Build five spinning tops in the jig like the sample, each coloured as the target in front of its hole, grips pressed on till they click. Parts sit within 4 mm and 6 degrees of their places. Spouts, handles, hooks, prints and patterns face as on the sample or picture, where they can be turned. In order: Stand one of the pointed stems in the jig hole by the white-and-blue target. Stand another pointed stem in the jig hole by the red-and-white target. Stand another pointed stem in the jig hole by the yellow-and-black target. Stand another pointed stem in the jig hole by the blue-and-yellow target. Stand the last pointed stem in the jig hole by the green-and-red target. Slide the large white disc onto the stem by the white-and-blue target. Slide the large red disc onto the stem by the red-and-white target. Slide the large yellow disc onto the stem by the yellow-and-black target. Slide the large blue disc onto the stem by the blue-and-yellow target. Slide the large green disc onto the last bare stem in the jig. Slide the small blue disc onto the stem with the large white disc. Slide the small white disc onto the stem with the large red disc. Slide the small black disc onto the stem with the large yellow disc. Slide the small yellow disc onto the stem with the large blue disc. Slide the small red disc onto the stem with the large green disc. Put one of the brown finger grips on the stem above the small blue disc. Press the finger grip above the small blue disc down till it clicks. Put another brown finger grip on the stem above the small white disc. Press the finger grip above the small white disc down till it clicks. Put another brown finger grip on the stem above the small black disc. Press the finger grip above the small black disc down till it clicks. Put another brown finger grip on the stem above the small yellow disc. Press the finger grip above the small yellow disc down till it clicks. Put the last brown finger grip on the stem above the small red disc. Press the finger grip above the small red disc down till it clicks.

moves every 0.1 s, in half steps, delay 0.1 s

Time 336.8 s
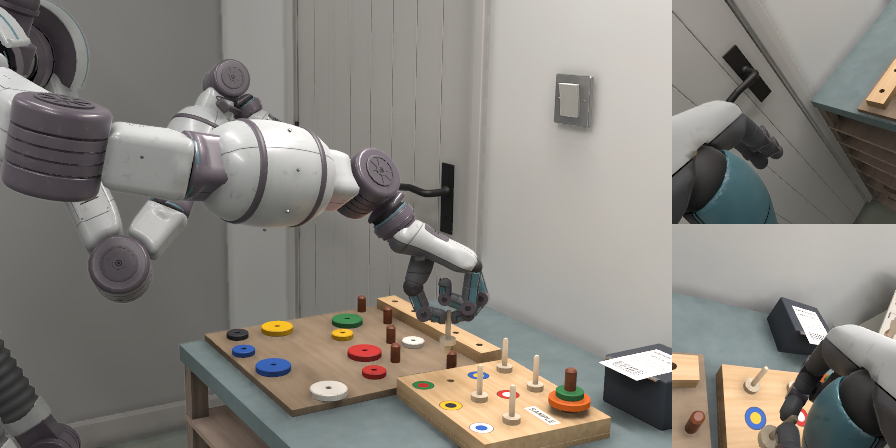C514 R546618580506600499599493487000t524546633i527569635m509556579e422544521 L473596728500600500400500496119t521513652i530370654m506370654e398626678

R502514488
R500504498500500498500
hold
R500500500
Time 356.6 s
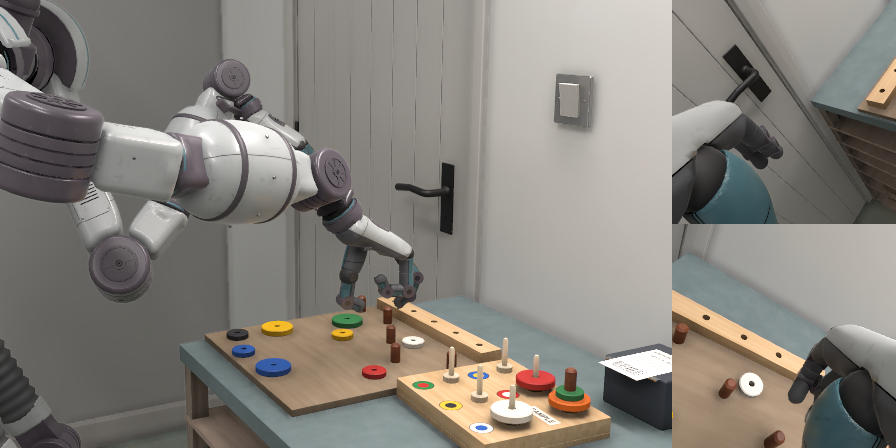C514 R519623612501600500593500537032t524522636i524594638m508555593e419544518 L473596728500600500400500496119t521513652i530370654m506370654e398627678

R411520567502470502500
R411522567500472502500e500506500
R413524567500472502500e506504504
R415524567502472502500
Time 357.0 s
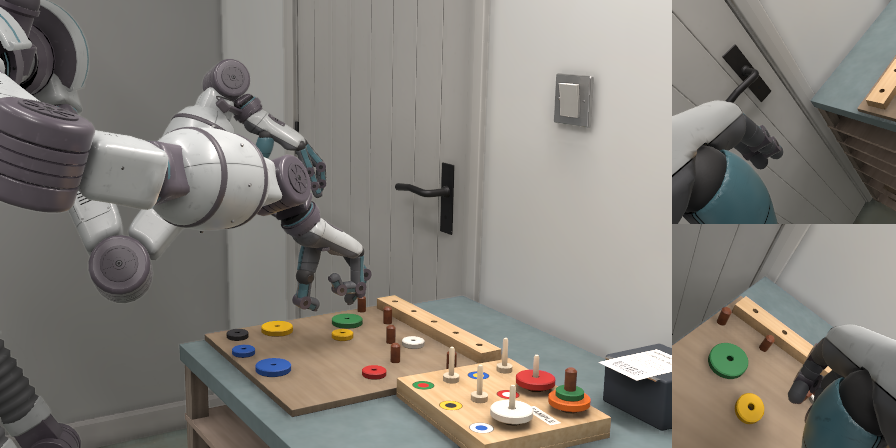C514 R499626626501600499583500556032t524522636i524594638m508555593e417546517 L473596728500600500400500496119t521513652i530370654m506370654e398627678

R420528563502474502500
R426534555500476502500
R447534538500484502500
R471528521502490500500
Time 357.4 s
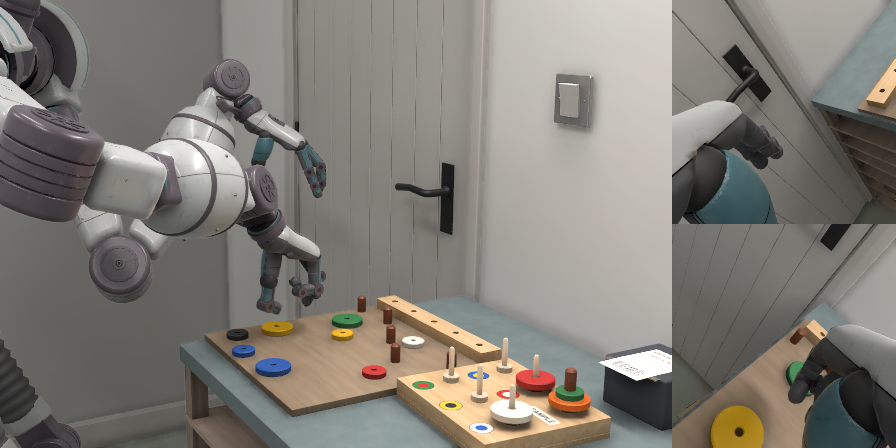C514 R482633640500600499570500571032t524522636i524594638m508555593e418550519 L473596728500600501400500496119t521513652i530370654m506370654e398627678

R488518510
hold
hold
hold
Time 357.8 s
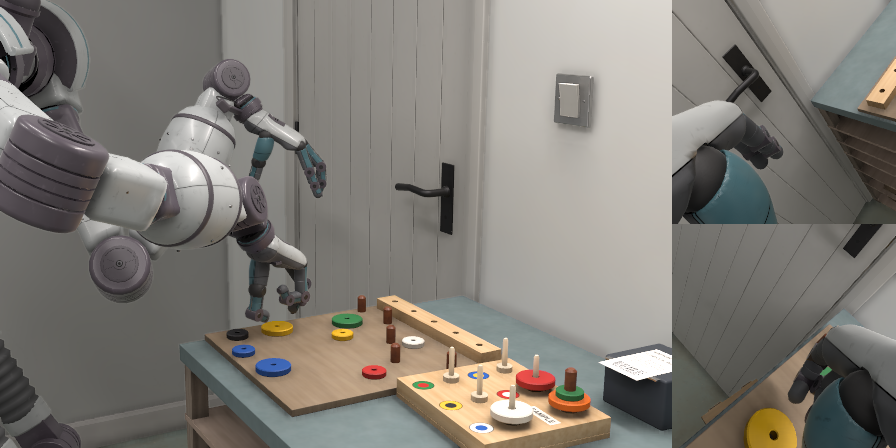C514 R478637643500600500567500574032t524522636i524594638m508555593e419552520 L473596728500600501400500496119t521513652i530370654m506370654e398627678

R498512498
R496524498500502500500
R496526498
R500520500t500502497i500498497
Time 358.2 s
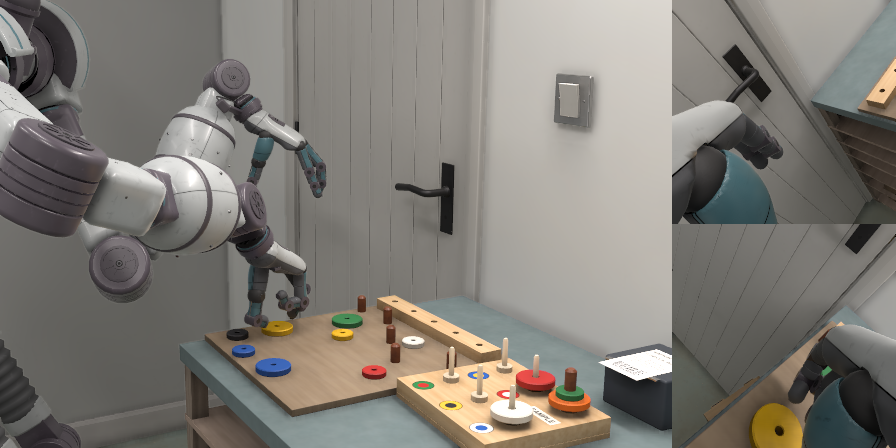C514 R477640642500600500567500574032t524522636i524594638m508555593e418554520 L473596728500600501400500496119t521513652i530370654m506370654e398627678

R502512500t500505497i501495497
R500504500500498500500
Rt500500501i500499500
Rt500506500i501493498m501500498
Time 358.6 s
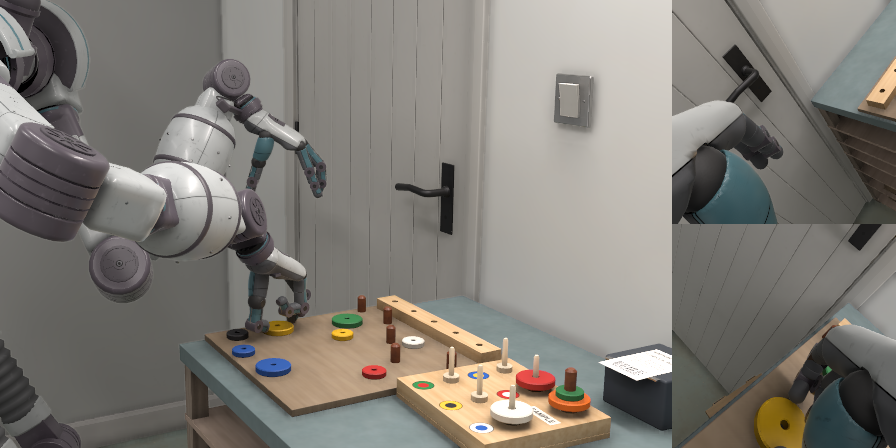C514 R477642642500600500567500574029t524524634i524593636m508555593e418555521 L473596728500600501400500496119t521513652i530370654m506370654e398627678

Rt501513498i502487496m501499496
Rt501518495i503483494
R500500500m500500496
R502488496m500500496
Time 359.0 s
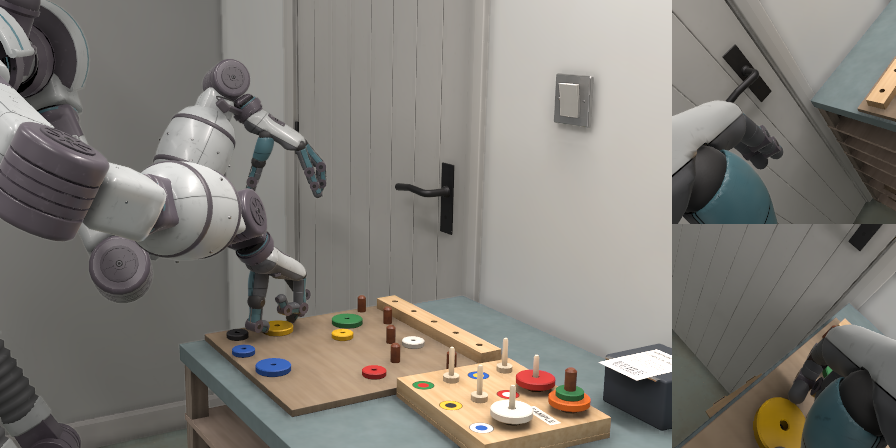C514 R477642642500600500567500574029t524524635i524592636m509554589e418555521 L473596728500600501400500496119t521513652i530370654m506370654e398627678

R510474490500504500500m500500496
R529460471500512500500m500500496
R546456450500520500500m500500496
R560458434500524500500e481466479
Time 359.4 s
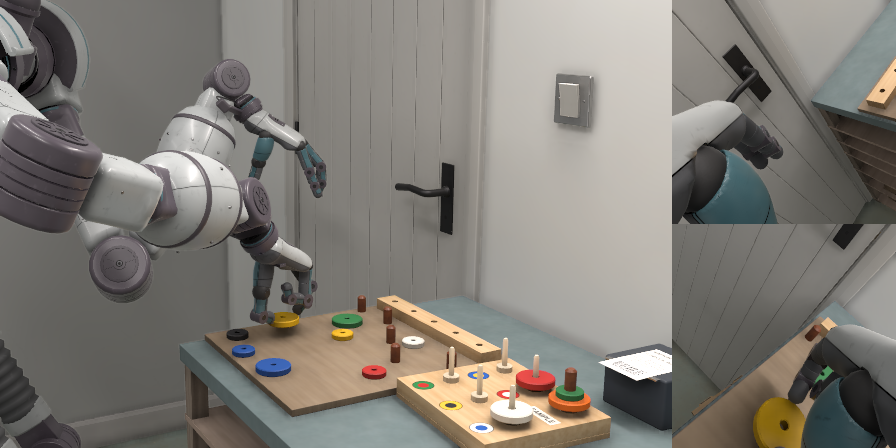C514 R482635638500600500571500570029t524524635i525592636m509554584e417552519 L473596728500600500400500496119t521513652i530370654m506370654e398627678

R567464428500526502500m500500496
R571466425500528500500
R571470425498528500500
R571472423498528500500m500502499
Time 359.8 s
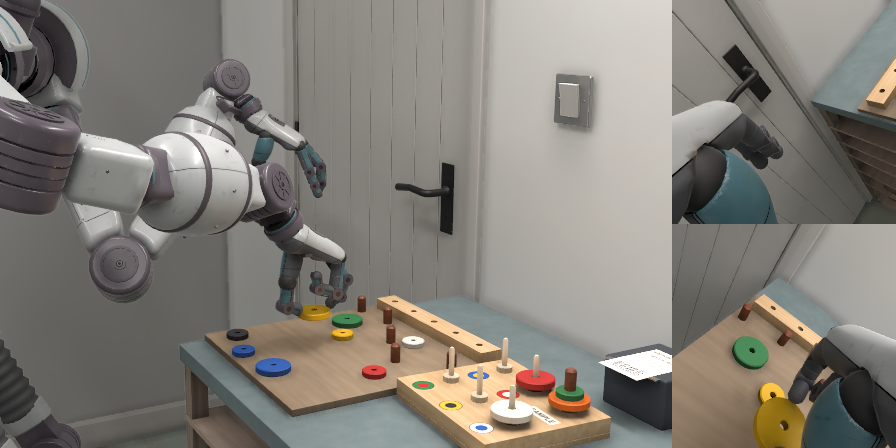C514 R496627622500600501584500554029t524524635i525592636m509554580e413546515 L473596728500600500400500496119t521513652i530370654m506370654e398627678

R571474423500530500500
R571476423500530498500
R571478423498528498500e500484498
R573478423498528498500
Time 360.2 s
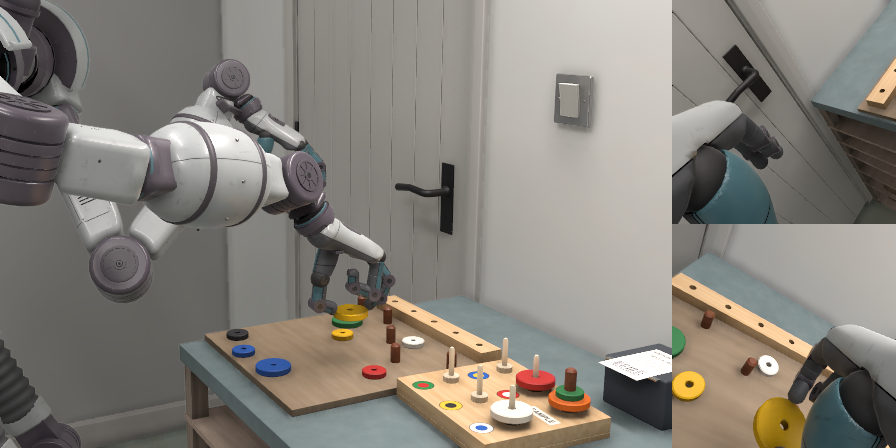C514 R512622605499600501594500535030t524524635i525592636m509556579e411544513 L473596728500600501400500496119t521513652i530370654m506370654e399627678

R573478425498530500500
R571482423498530500500
R573482423498530498500
R573486423498530498500
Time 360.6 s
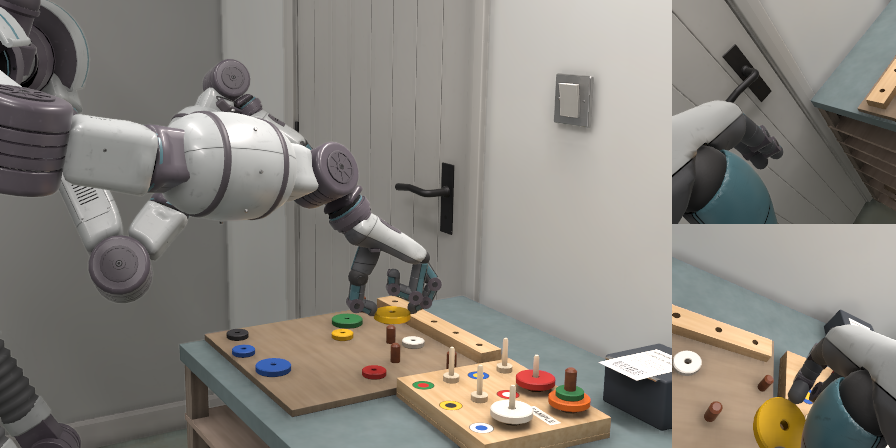C514 R527617588499600501599501513030t524524635i525592636m509556579e412541514 L473596728500600501400500496119t521513652i530370654m506370654e398627678

R573488423498528498500
R573490421498528498500e527494517
R573494423498530498500
R569498429498528498500
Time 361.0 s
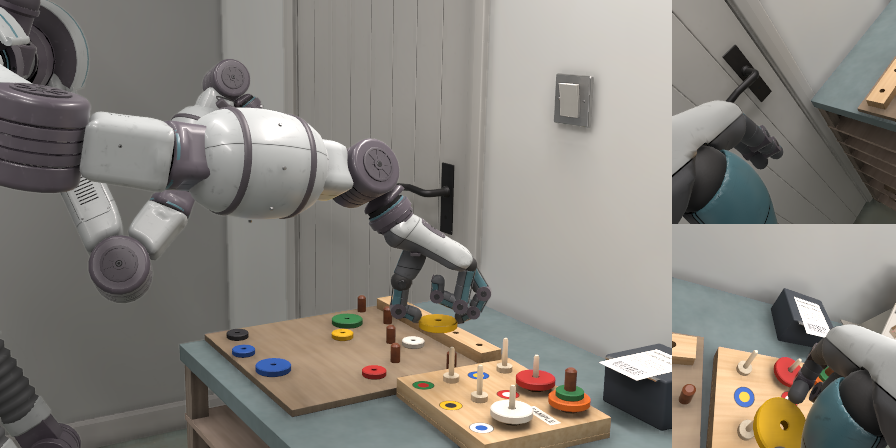C514 R543615571500600501600501491030t524524635i525592636m509556579e417541517 L473596728500600501400500496119t521513652i530370654m506370654e398627678

R560506436498524500500
R542514454498518500500
R525520475498510498500
R510514490498504498500
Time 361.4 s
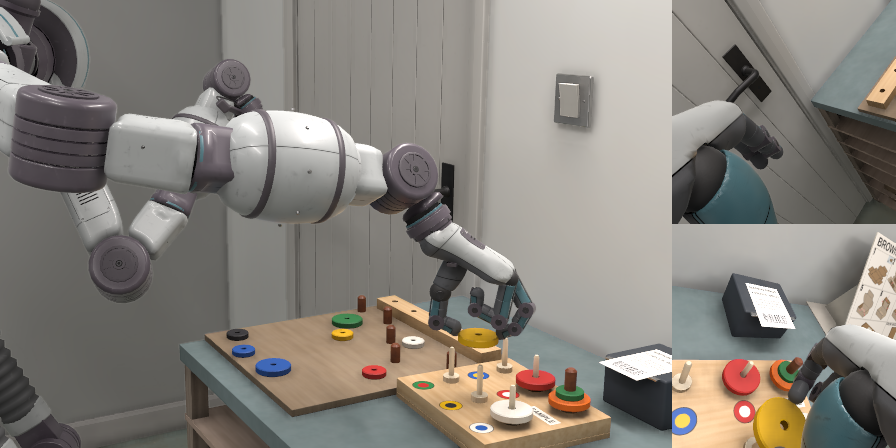C514 R555616558499600501597501475030t524524635i525592636m509556579e423542522 L473596728500600501400500496119t521513652i530370654m506370654e398627678

R502504498
hold
hold
R500514500
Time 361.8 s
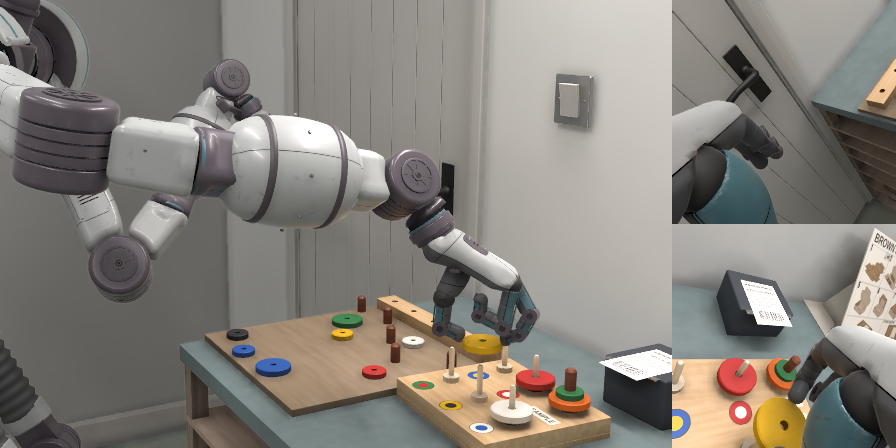C514 R555617558500600500597500474030t524524635i525592636m509556579e424543522 L473596728500600501400500496119t521513652i530370654m506370654e398627678

R500526500
R498532500
R498530502
R500528502
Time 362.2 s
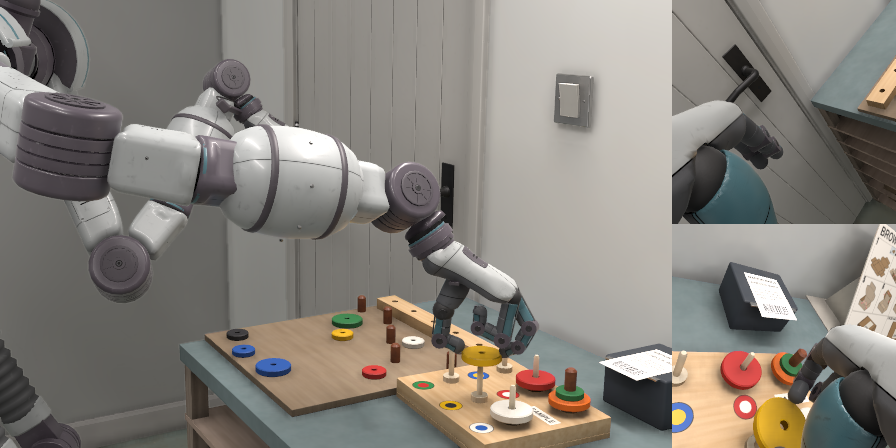C514 R555623558500600500597500474030t524524635i525592636m509556579e424544523 L473596728500600501400500496119t521513652i530370654m506370654e398627678

R500526500
R500532498
R500538498
R500536500
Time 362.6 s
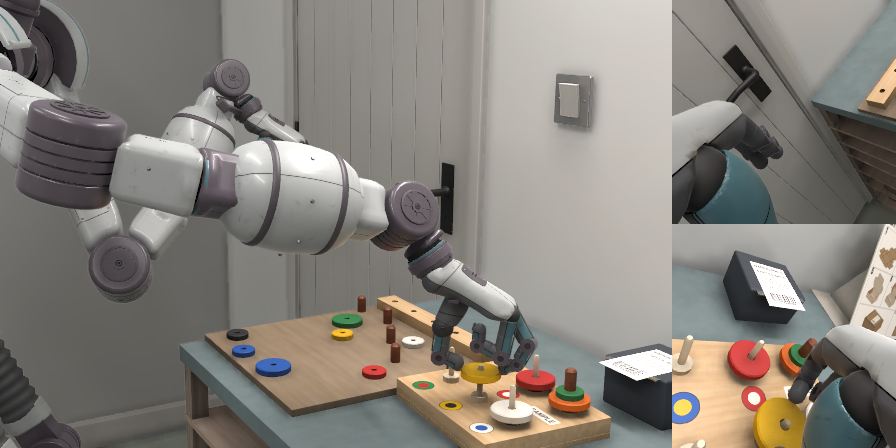C514 R555630558500600500597500474030t524524635i525592636m509556579e425547524 L473596728500600501400500496119t521513652i530370654m506370654e398626678

R500528502t502514496i502487496
R500518502t500505499i500495499
R500508500t500500501i500500501
Rt499499502i500501502
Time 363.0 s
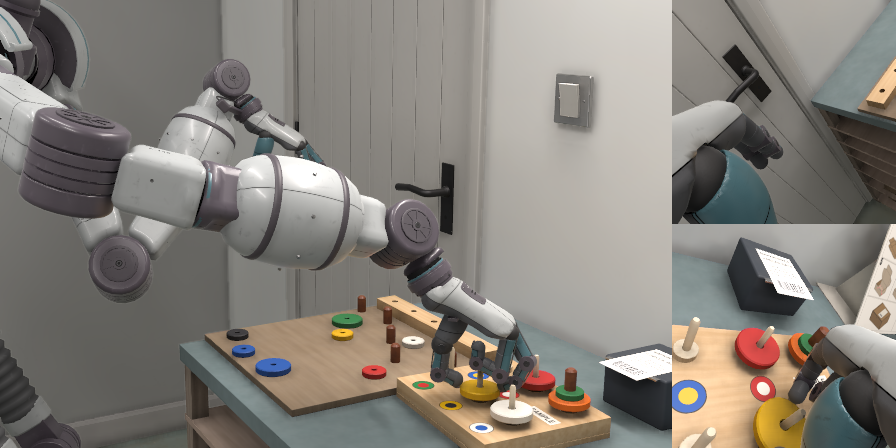C514 R555635558500600500597500474030t524524635i524592636m509556579e426550525 L473596728500600501400500496119t521513652i530370654m506370654e398627678

hold
Rt500499501
Rt499500500
R500498500t499500500
R500486500
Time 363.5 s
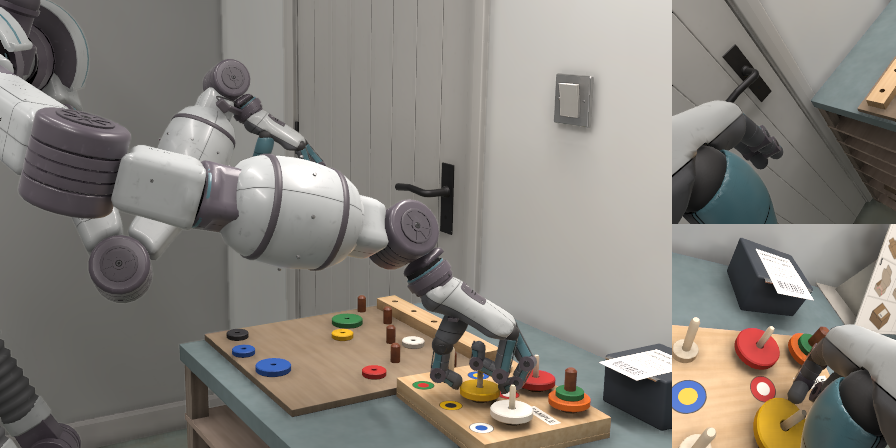C514 R555635558500600500597500474031t523523637i524593637m509556579e426550525 L473596728500600501400500496119t521513652i530370654m506370654e398627678

R498468500t501500500
R490442504i500501501m500499506
R476430511500496500500t501499500m500500507e481464477
R447448526500488500500m500500507
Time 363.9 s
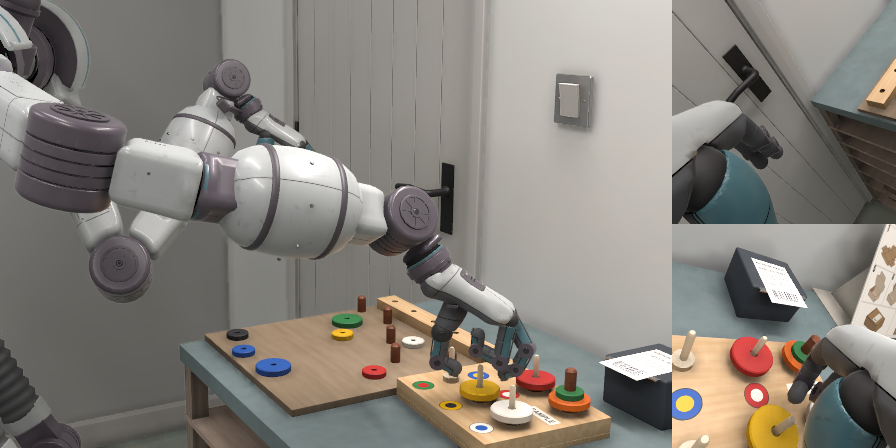C514 R555628558500600500597500474031t523523637i524593638m509556580e424547523 L473596728500600500400500496119t521513652i530370654m506370654e398627678

R418478541500482502500m500500507
R404498546500480502500m500499506
R402502548502480500500m500499505
R402508550502480502500
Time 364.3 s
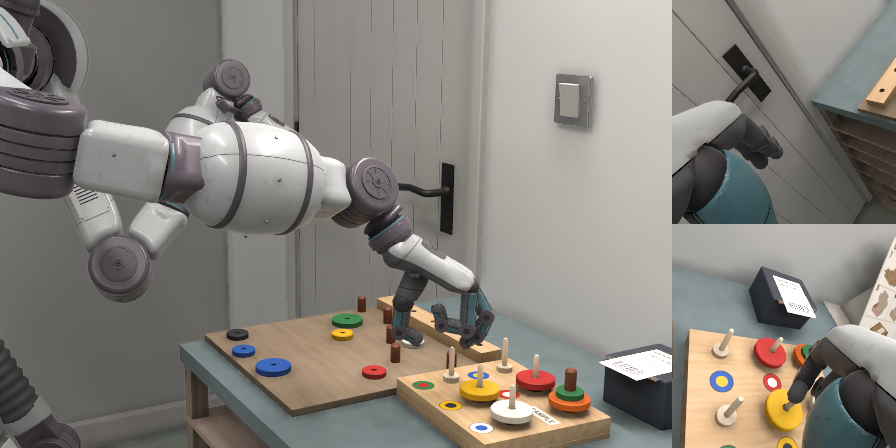C514 R539621566500600499599499486032t524522637i524594638m509555590e414542515 L473596728500600500400500496119t521513652i530370654m506370654e398626678

R402512550502480502500
R402516550502480502500
R402518548502480502500e453492476
R402520548502480502500e459492480
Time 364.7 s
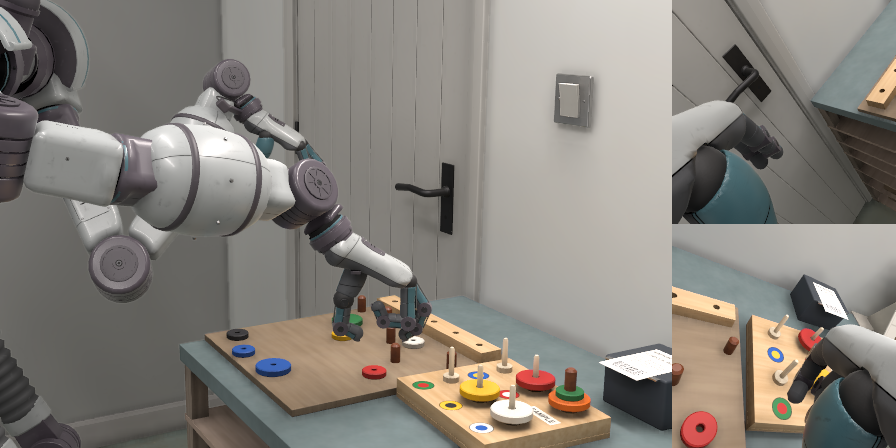C514 R518623577501600500600499500032t524522637i524594638m509554593e402542508 L473596728500600500400500496119t521513652i530370654m506370654e398626678

R404522548500480502500e461496483
R404526546500480502500e461500485
R406528547502480502500e464498487
R412534543502482502500
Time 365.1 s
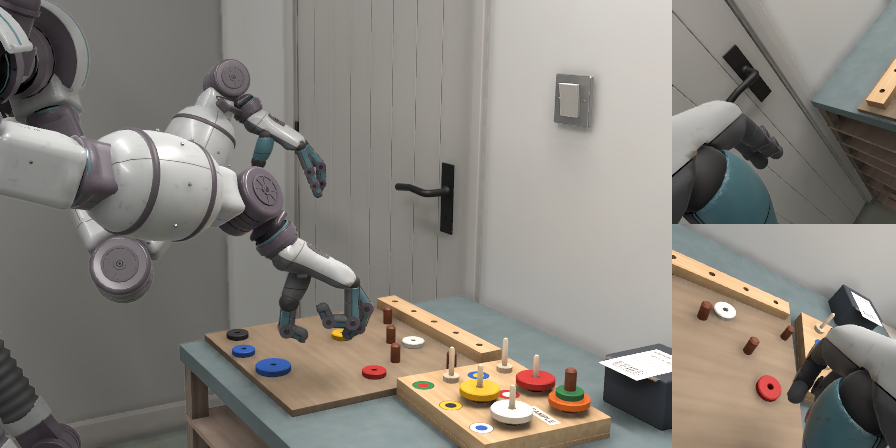C514 R497627587501600499599499515032t524522637i524594638m509554593e393541504 L473596728500600500400500496119t521513652i530370654m506370654e399627678

R422536539502484502500
R447534528502490502500
R469528515500494502500
R488518506
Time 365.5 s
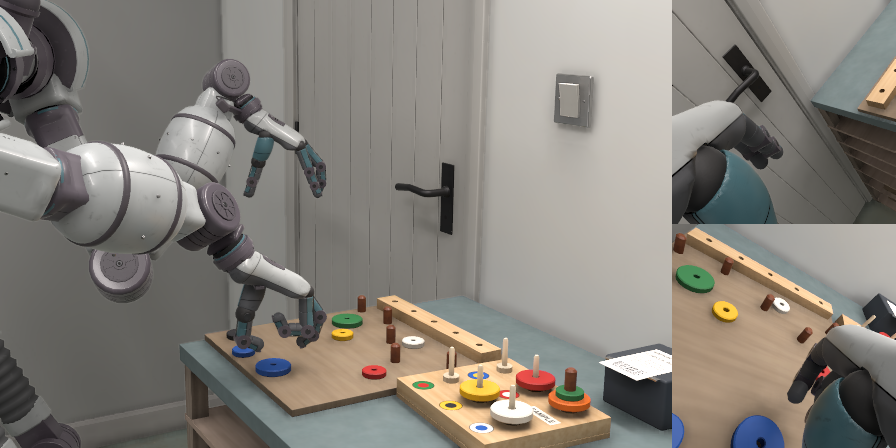C514 R481634595501600500597499526032t524522637i524594638m509554593e388542503 L473596728500600500400500496119t521513652i530370654m506370654e399627678

hold
hold
hold
R498510500
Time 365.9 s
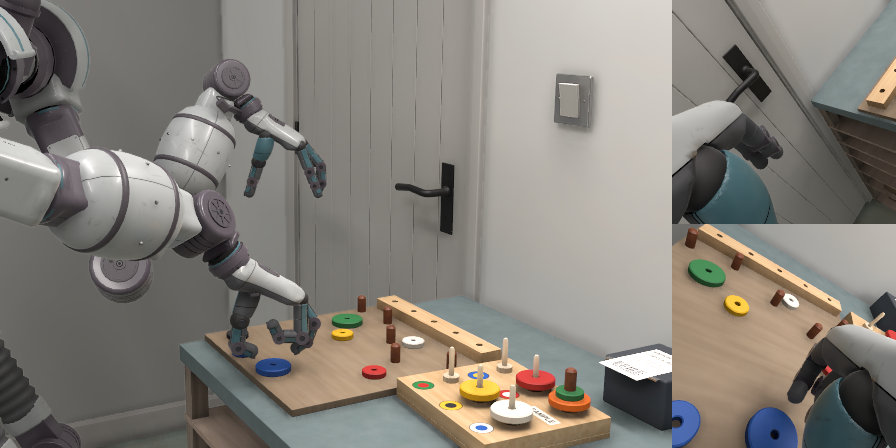C514 R479637596500600499596500527032t524522637i524594638m509554593e388543503 L473596728500600501400500496119t521513652i530370654m506370654e399627678

R498522500500502500500
R498526500
R500522500t500501497i500499497
R500512498t500505497i500495497
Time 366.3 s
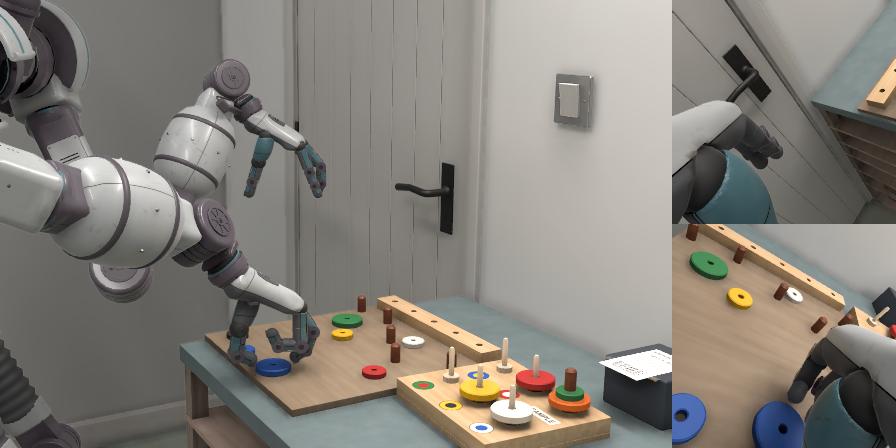C514 R479641596500600500596500526032t524522637i524594638m509554593e388544503 L473596728500600501400500496119t521513652i530370654m506370654e398627678

R500504498500498500500
R500500500t500499501i500501500
Rt501505500i501494499m500500498
Rt501513498i502487496m500499496
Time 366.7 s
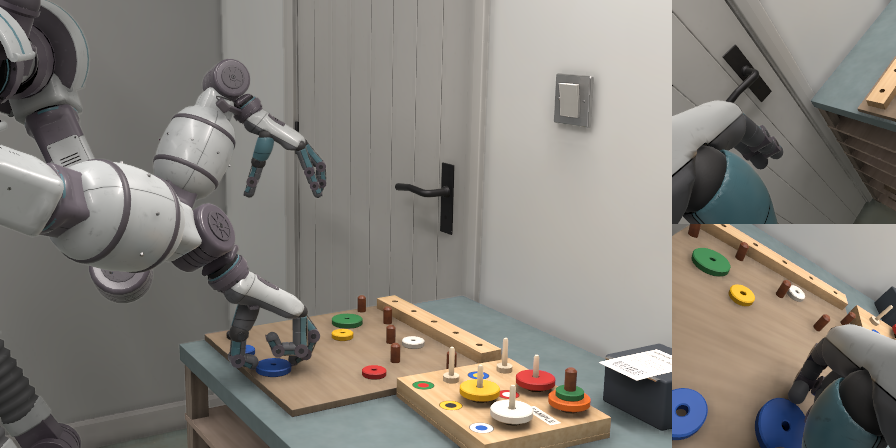C514 R479642596500600500596500527030t524524635i524592636m509554593e389544503 L473596728500600501400500496119t521513652i530370654m506370654e399627678

hold
R500498500t501514497m500500496
R504488498t501514496i502487496m500500496
R514474499500502500500t501515496i502486496m500500496
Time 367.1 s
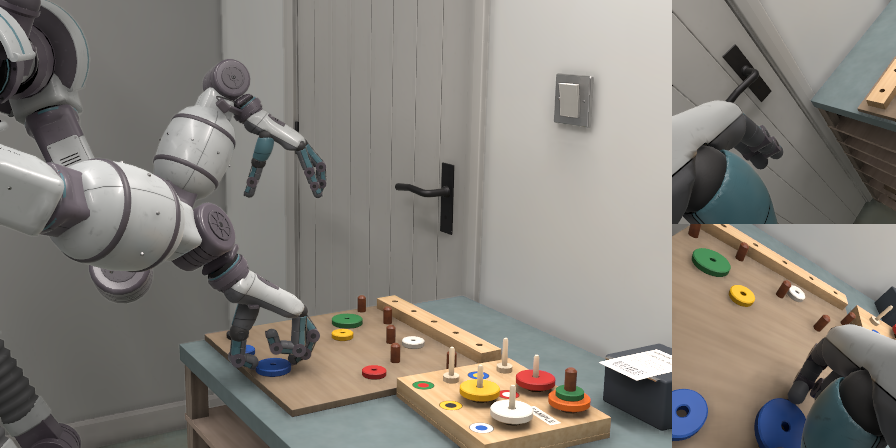C514 R479641596500600500596500527029t524524636i524592636m509554587e389544503 L473596728500600501400500496119t521513652i530370654m506370654e398627678

R540462495500506500500i502486495m500500496
R566456494500512500500t501516495i502485495m500500496
R586456491500516500500
R596460490500516500500t502517495i503484495m500501497e555494522
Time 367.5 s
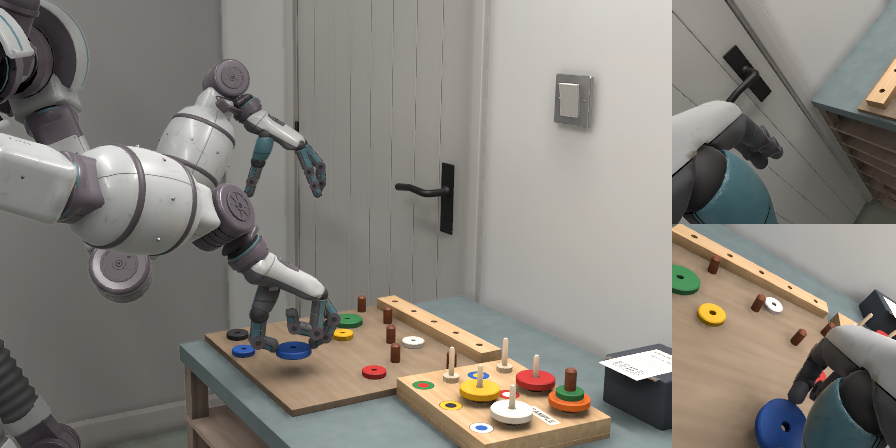C514 R490633594500600500598500521029t523524636i524592636m509554582e392543504 L473596728500600501400500496119t521513652i530370654m506370654e398627678

R600464490500516500500
R600466490500518500500t502518494i502483494m500501498
R600470490500518498500
R603470488498518498500
